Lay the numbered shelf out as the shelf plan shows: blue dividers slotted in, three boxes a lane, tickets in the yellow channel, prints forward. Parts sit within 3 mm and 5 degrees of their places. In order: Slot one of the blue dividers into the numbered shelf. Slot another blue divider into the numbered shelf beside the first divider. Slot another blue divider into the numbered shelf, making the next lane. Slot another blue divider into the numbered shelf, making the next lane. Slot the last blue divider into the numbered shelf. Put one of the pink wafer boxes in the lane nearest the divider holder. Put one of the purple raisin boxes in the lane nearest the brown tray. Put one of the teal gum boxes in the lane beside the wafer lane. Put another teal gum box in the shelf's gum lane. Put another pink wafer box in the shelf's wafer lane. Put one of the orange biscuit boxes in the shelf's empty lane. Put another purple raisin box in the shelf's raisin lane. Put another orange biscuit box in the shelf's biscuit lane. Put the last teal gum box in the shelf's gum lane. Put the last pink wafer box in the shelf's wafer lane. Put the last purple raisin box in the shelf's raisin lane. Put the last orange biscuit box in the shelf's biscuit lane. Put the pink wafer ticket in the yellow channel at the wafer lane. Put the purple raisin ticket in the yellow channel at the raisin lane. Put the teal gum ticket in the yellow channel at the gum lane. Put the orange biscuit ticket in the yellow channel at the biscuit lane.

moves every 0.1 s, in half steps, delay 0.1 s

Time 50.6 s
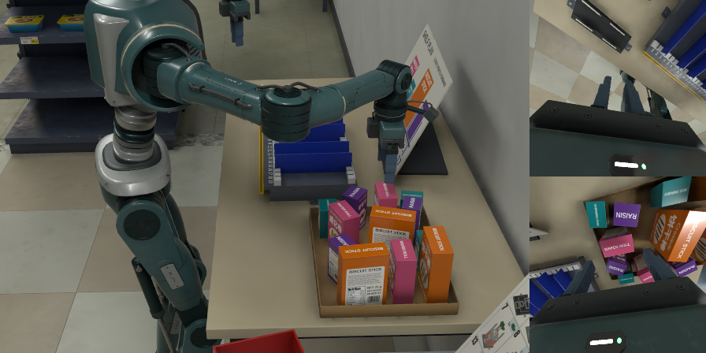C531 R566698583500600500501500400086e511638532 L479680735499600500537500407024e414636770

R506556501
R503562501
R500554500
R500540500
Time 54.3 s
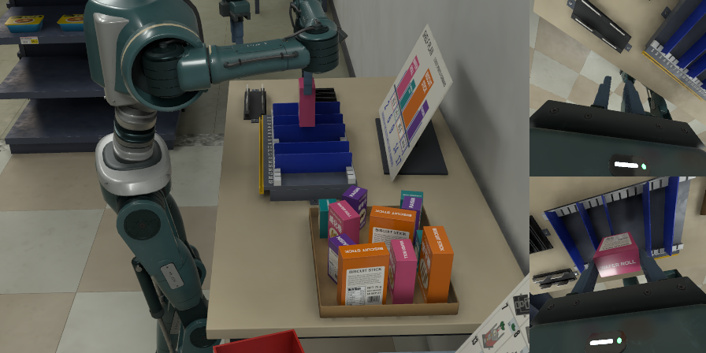C531 R526687674500600499501499400069e529632597 L479680735499600500538500407024e414636770

R451506606
R459506589
R471504564
R485502535
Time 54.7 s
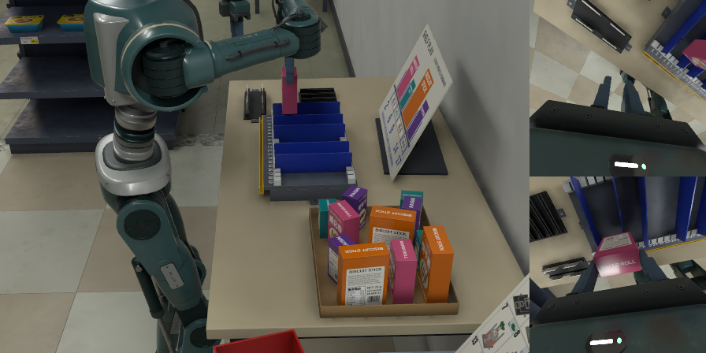C531 R516688695500600498501498400069e521633619 L479680735499600500538500407024e414636770

R495500513
hold
hold
R502510499
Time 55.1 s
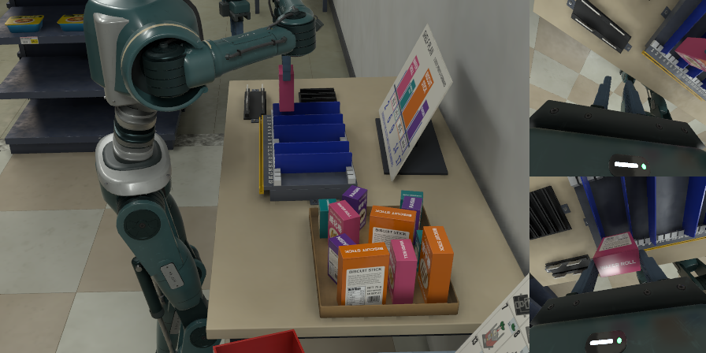C531 R515689698500600499501499400069e518634624 L479680735499600500537500407024e414636770

R502522499501500502500
R502530499
R500534500
R500540500
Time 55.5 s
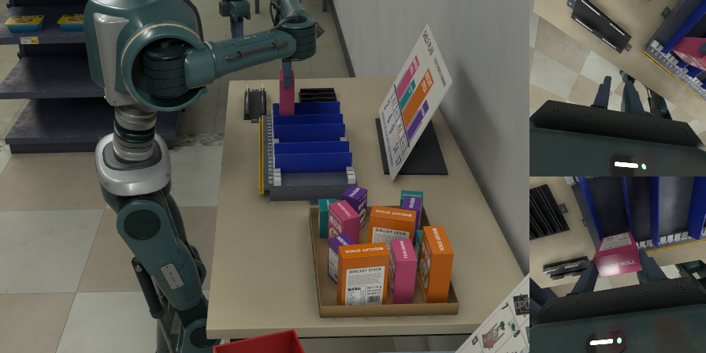C531 R515694698500600500501500400069e519636623 L479680735499600500538500407024e414636770

R500542500
R498536501
R496528501
R496520501
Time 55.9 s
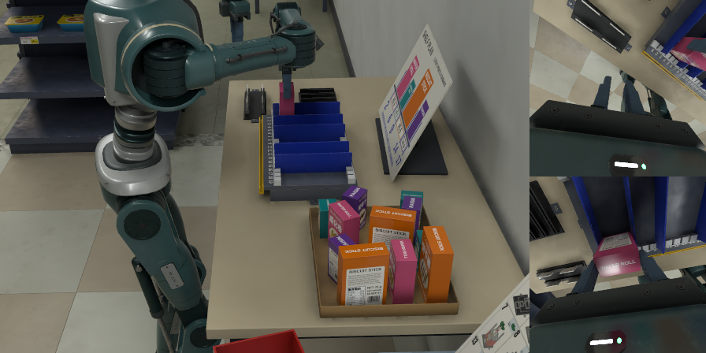C531 R515702698500600499501499400069e518640624 L479680735499600500538500407024e414636770

R497512499
R499506498
hold
R500502500
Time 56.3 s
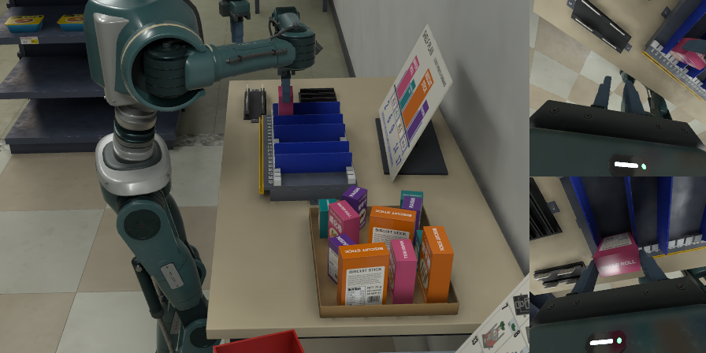C531 R514705698500600500501500400069e518642624 L479680735499600500538500407024e414636770

hold
R500502500500502500513
hold
hold
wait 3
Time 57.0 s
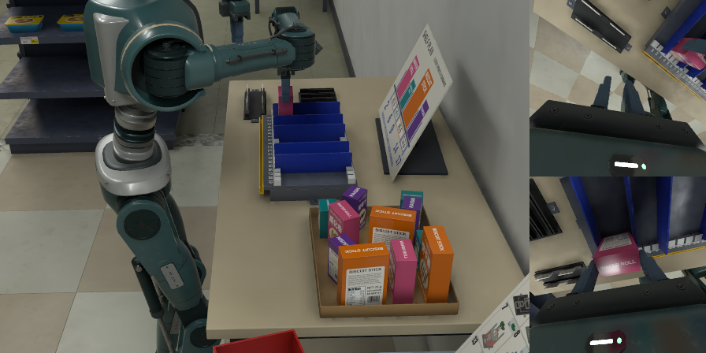C531 R514705698500600500501500400069e518642624 L479680735499600500538500407024e414636770

hold
hold
R500496500
R500478500
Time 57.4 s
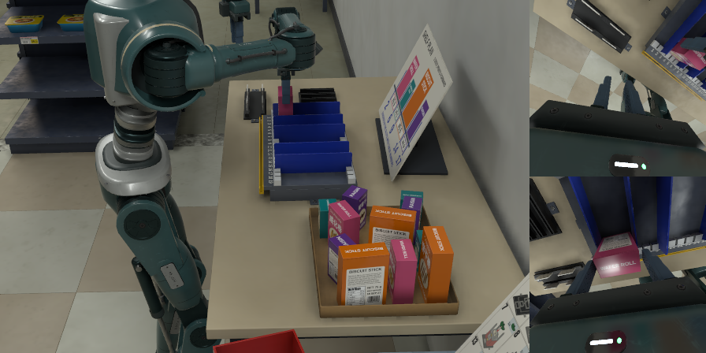C531 R514705698500600500501500400082e518642624 L479680735499600500538500407024e414636770

R502456499
R503426491
R507408475500502500500
R522440436500510500500
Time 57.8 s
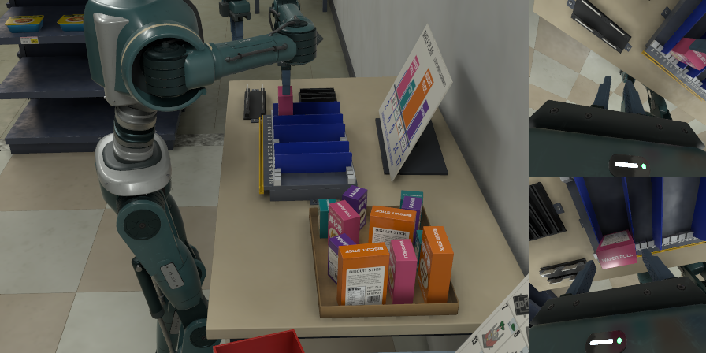C531 R514695697500600500500500400082e519637623 L479680735499600500538500407024e414636770

R534486401498516501500
R541512382498518501500
R540522381498518501500
R538526379498518501500
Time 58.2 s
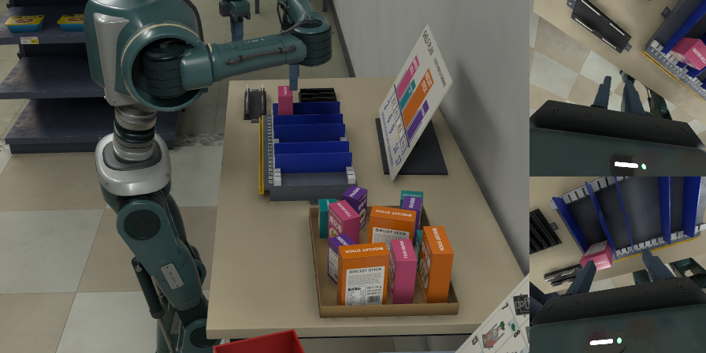C531 R521688679500600500491500400082e527633604 L479680734499600500537500407024e414636770

R540526381498518501500
R540526381498518501500
R540526381497518499500
R540526381497518499500
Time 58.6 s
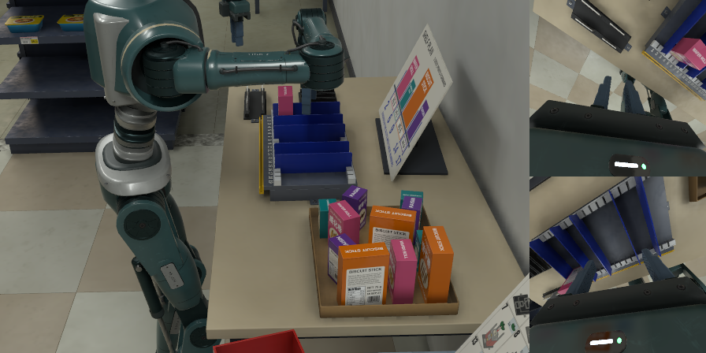C531 R529693653500600500477500403082e530636578 L479680735499600500538500407024e414636770

R539524384498518501500
R539524384500518500500
R539524384500516500500
R539522384498516501500e454500408
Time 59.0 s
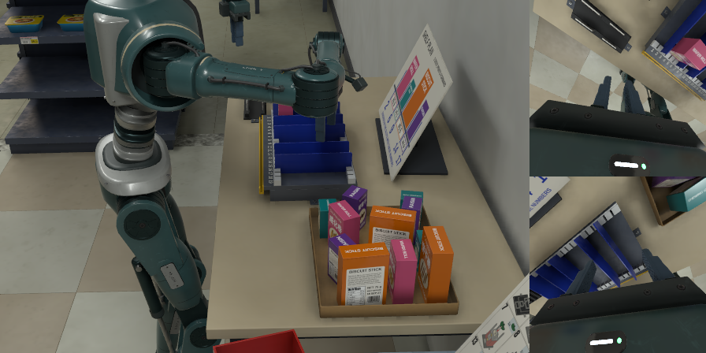C531 R538699626500600500464500407082e524638553 L479680735499600500538500407024e414636770

R539522384497518499500e451496417
R540522388499518498500
R537520395499516498500
R528516418500512500500
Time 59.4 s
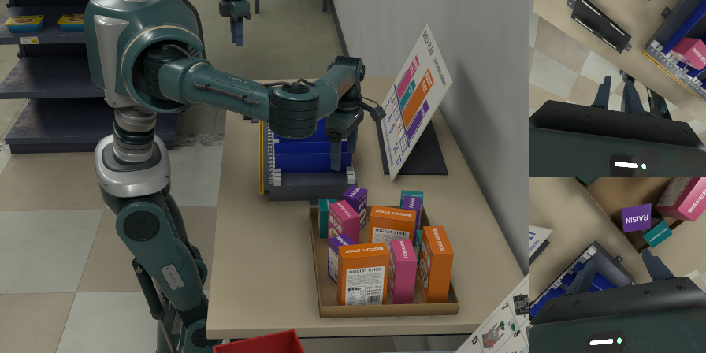C531 R547704601500600500452500412082e513639534 L479680735499600500538500407024e414637770

R518510444500508500500
R509506474
R504502492497502499500
hold
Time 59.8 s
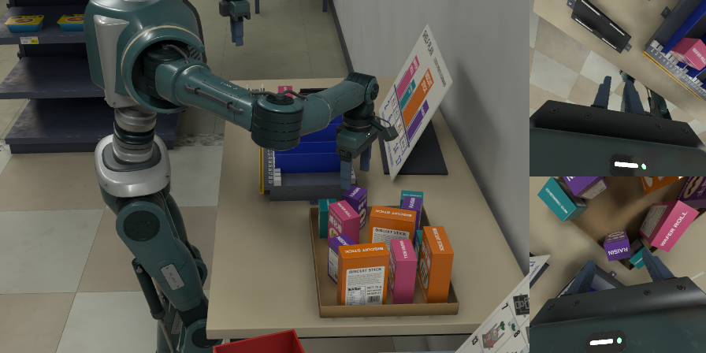C531 R551706588500600500446500416082e507640528 L479680735499600500538500407024e414637770

R498498501500500500500
R498502501500500500484
R500514500
R500530500
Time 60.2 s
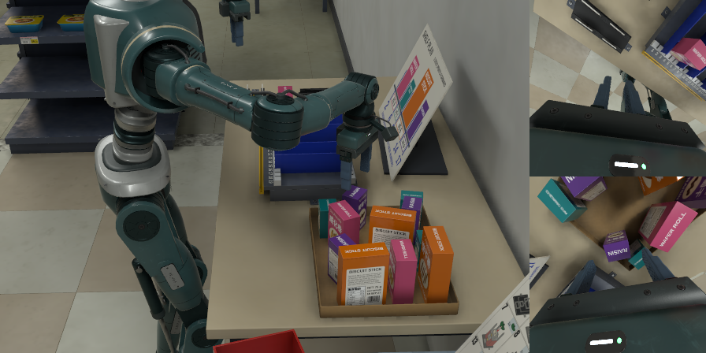C531 R551706587500600499446499416081e508640528 L479680735499600500538500407024e414637770

R500540500502500499500
R500544500
R500538500
R501530502
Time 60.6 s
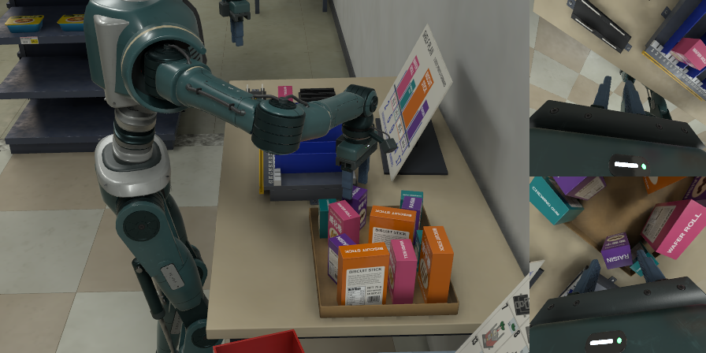C531 R551714587500600499446500416066e508642528 L479680735499600500537500407024e414637770

R501516502
R498506501
hold
hold
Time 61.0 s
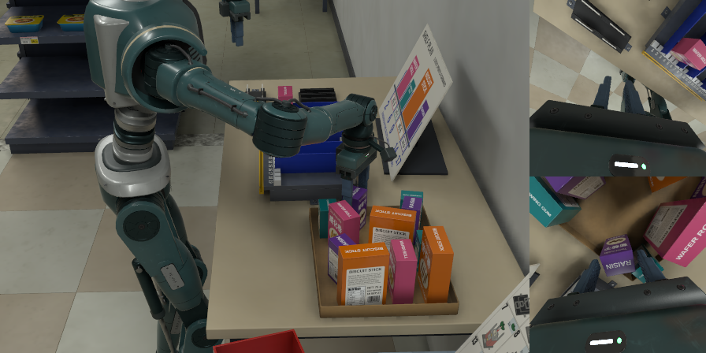C531 R551719588500600499446500416066e508644529 L479680735499600500537500407024e414637770

R500500500500500500479
hold
hold
hold
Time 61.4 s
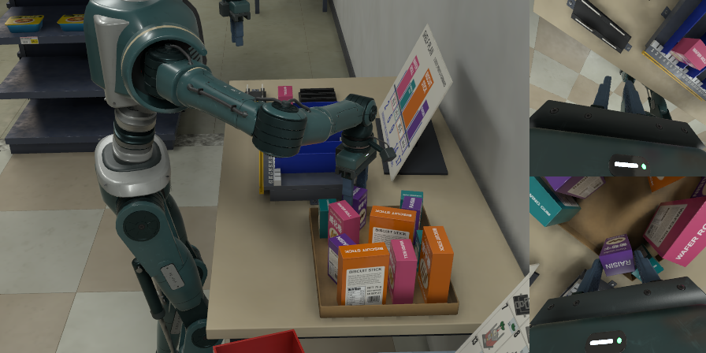C531 R551719588500600499446500416052e508644529 L479680735499600500538500407024e414637770

hold
hold
R500496500
R500480500
R502460499
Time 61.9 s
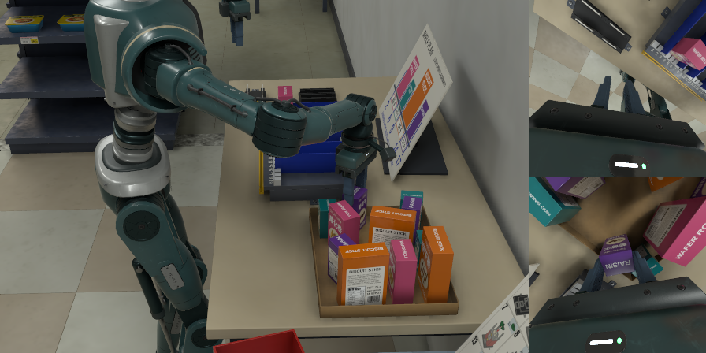C531 R551718588500600499446500416049e508644529 L479680735499600500538500407024e414637770

R500430500e495472493
R500402500
R498388501498502501500
R495392506498508501500
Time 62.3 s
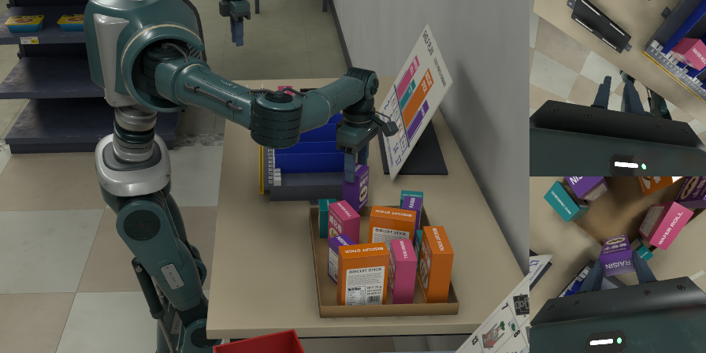C531 R551700588501600500446500416049e507639527 L479680735499600500538500407024e414636770

R484422526500534500500
R470456545500562500500
R462484555501576502500
R462500558501580502500e523490526
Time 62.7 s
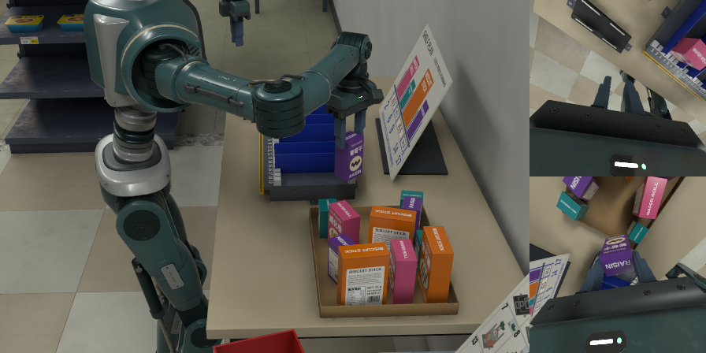C531 R546686594500600499421500438049e509634529 L479680735499600500538500407024e414636770

R462508558500582500500
R462508558500582500500
R462508558500580500500
R460508559500582500500
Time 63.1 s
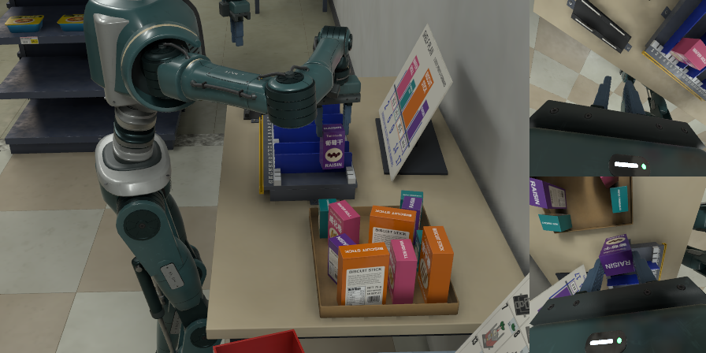C531 R538687607500600499400500495049e514633535 L479680735499600500537500407024e414636770

R462508558500582500500
R462508558501582502500e525494541
R461506556500580500500
R461506556500582500500
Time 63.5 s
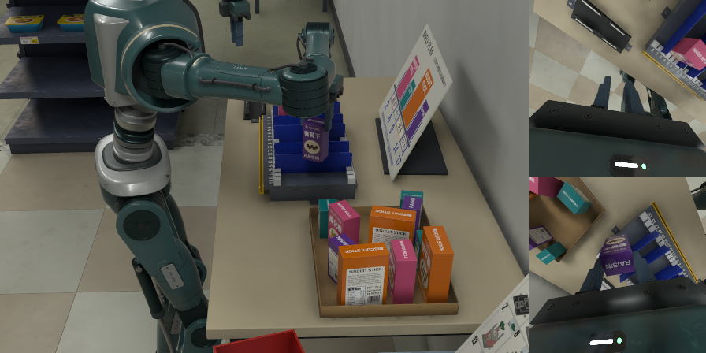C531 R529689620500600499416500554049e520632545 L479680735499600500538500407024e414636770

R462508558500582500500
R464508556500580500500
R464506554500578500500
R466506550500572500500
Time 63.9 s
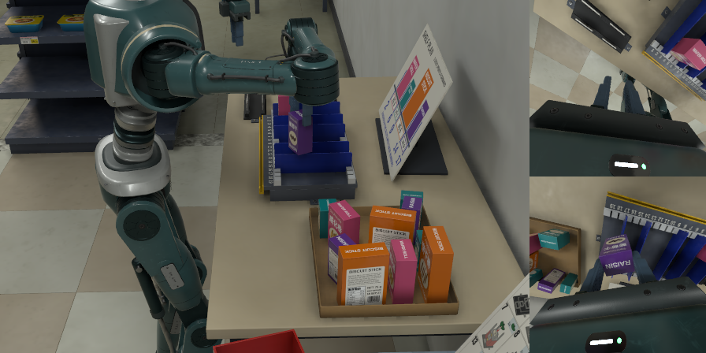C531 R521691633500600499462501592049e526632557 L479680735499600500538500407024e414636770

R474504540500556500500
R484504526500538500500e507496532
R492502513500520500500e503492515
hold
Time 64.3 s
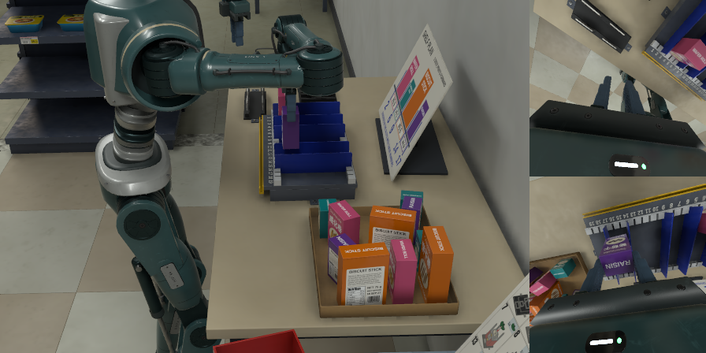C531 R516691640500600499498501600049e528632567 L479680735499600500538500407024e414636770

hold
hold
R497510499502498499500
R496522501
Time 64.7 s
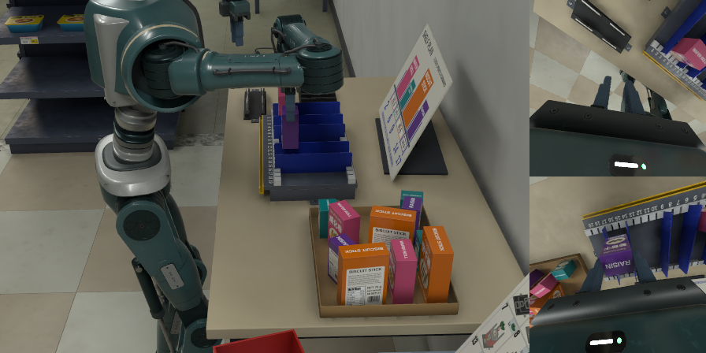C531 R516692641500600499499501600049e528631567 L479680735499600500538500407024e414636770

R497530502
R498534501
R500540500
R500544500
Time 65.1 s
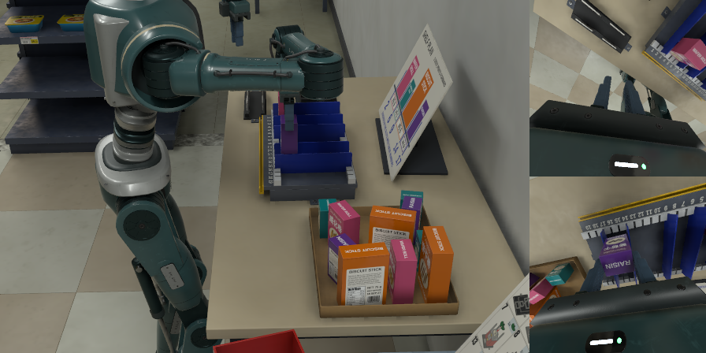C531 R515699641501600500498500600049e529635568 L479680735499600500538500407024e414636770

R500540500
R497528499
R496520501
R496514501
